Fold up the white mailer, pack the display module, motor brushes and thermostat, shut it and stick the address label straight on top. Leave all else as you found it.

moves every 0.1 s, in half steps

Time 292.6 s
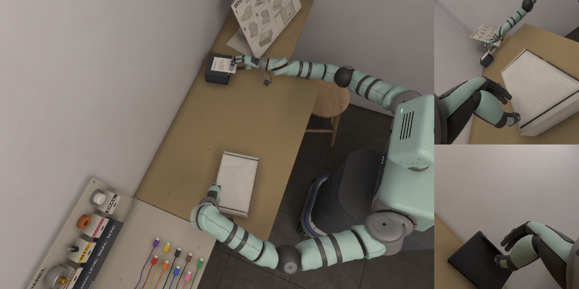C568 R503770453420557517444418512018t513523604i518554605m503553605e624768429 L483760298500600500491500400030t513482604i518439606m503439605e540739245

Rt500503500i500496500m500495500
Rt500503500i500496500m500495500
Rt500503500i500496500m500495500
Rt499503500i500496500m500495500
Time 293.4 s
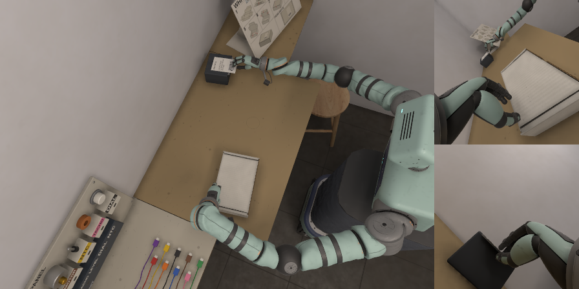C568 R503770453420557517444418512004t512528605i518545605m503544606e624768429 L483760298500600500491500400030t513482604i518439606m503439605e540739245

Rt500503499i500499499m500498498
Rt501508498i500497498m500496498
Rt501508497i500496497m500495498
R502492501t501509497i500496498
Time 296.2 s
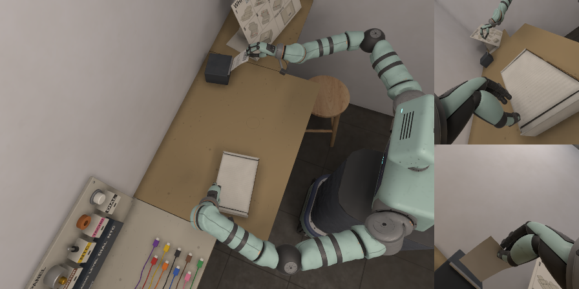C568 R518747449420557518444418512000t513533603i518541604m503541605e639731444 L483761298500600500491500400030t513482604i518439606m503439605e540739245

Re485460493
hold
hold
hold
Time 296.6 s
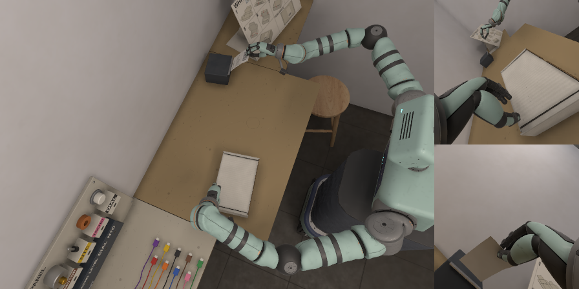C568 R518747449420557517444418512000t513533604i518541604m503541605e639725444 L483760298500600500491500400030t513482604i518439606m503439605e540739245

R498494450
R492490397e469482489 L504498498
R491490375503500499500e460484485 L502500497
R489488374e450494482 L502500497
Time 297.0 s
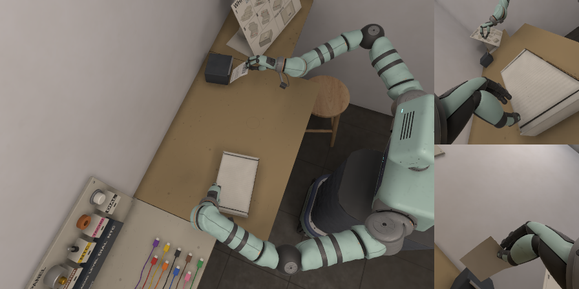C568 R516745428420557518444418512000t513533604i518541604m503541605e634722442 L483761298500600500491500400030t513482604i518439606m503439605e540739245

R490490377e445498479
R491490380501502498500e439498473
R491490380e434506470 L504498500
R492488378502500501500e429508462
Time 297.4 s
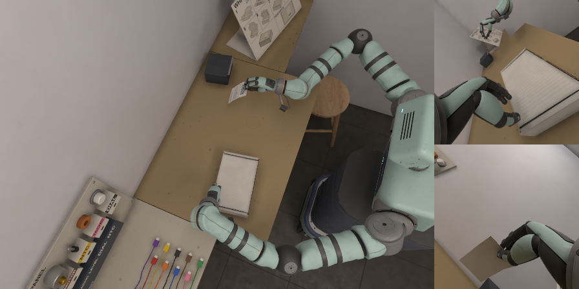C568 R514744405421558519444418512000t513533604i518541604m503541605e622722437 L483761298500600500491500400030t513482604i518439606m503439605e540739245

R491492380e428512457 L503500499
R491486380502500501500e425506446
R492490381e425512438 L503500499
R491488380e426516432
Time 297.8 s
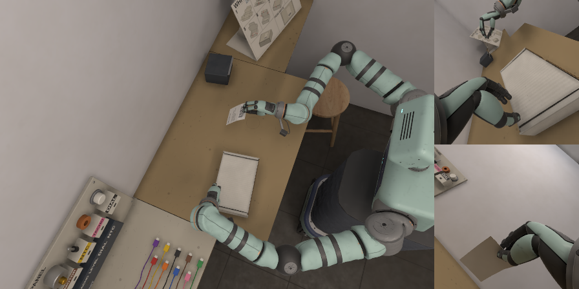C568 R512742375421557520444418511000t513533604i518541604m503541605e606723425 L483761298500600500491500400030t513482604i518439606m503439605e540739245

R491490380502500501500e429516424 L504498500
R492490381e434516416 L504498500
R491488383e442512411
R492490385500500500500e447512405 L504498500
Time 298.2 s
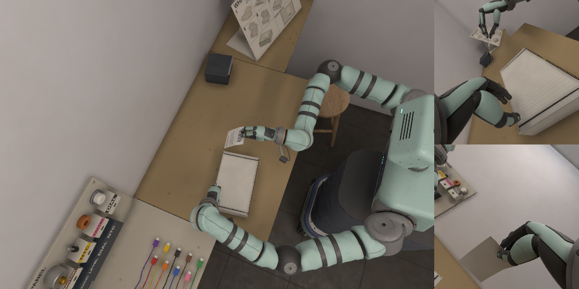C568 R509740349421557521444418510000t513533604i518541604m503541605e592726407 L483762298500600500491500400030t513482604i518439606m503439605e540739245

R491498399e458514411
R489504414e469512420 L503498502
R487508425t499509497i498493497m501495497e477512426
R487512429e482512426 L503498502
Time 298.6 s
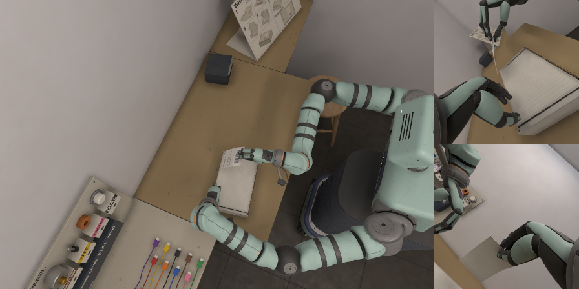C568 R506742330421557521444418510000t513533604i517542604m504541605e585729389 L483762298500600500491500400030t513482604i518439606m503439605e540740245

R486512431502498501500e486510426
R487512436e490510431
R495504462500500500500e495504455
R502500489
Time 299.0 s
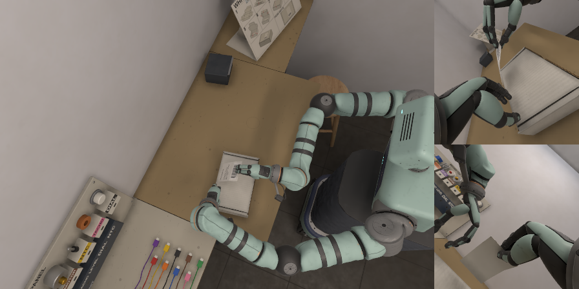C568 R503745318421557522443418510000t512533604i516541604m504541605e583731375 L483763298500600500491500400030t513482604i518439606m503439605e540740245

hold
R502496504
hold
hold
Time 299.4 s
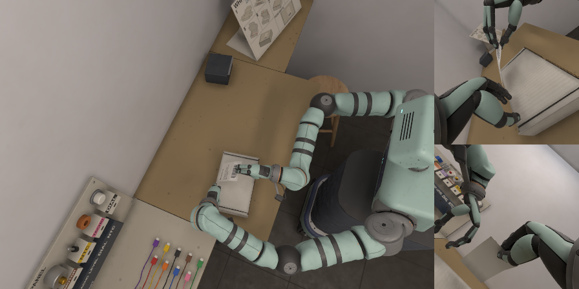C568 R503745319421557521443418510000t512533604i516541604m504541605e583731375 L483762298500600500491500400030t513482604i518439606m503439605e540740245

hold
L504496500
R502496504 L506496501
hold
hold
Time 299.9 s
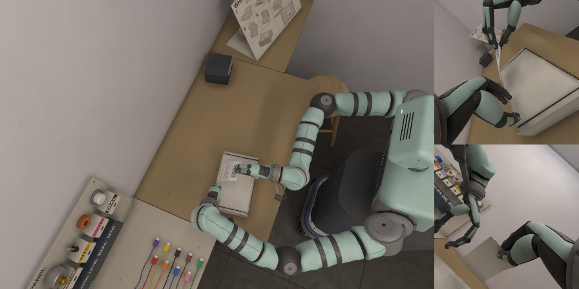C568 R503745319421557521443418510000t512533604i516541604m504541605e583731375 L483762298500600500491500400030t513482604i518439606m503439605e540740245

hold
R507514500503496499500
R510530499504492500500
R509526501503494499500
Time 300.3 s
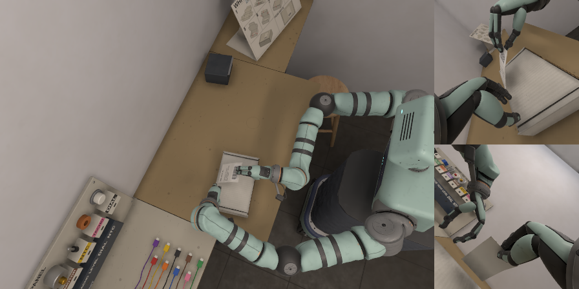C568 R504749319420557520443418506000t512533604i516541604m504541605e583733376 L483762298500600500491500400030t513482604i518439606m503439605e540740245

R507516500t501509497i501492496 L504496505
R513516498 L511496521
R518520497 L516496540
R524524496i499494498e501516498 L519498549
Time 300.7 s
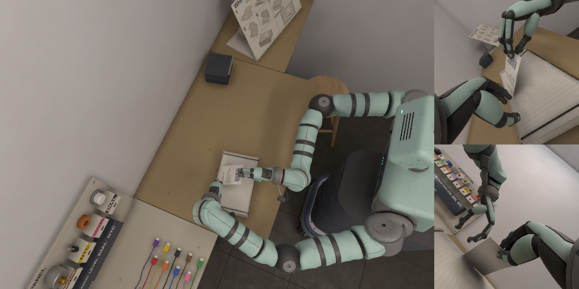C568 R506754318420557520443418506000t513532604i519540604m504541605e583736377 L484762304500600500491500400030t513482604i518439606m503439605e540740246

R525526497 L518498551499502502500
R523528497 L519498549
R519530495 L519498549500500500500
R515530498 L519498549
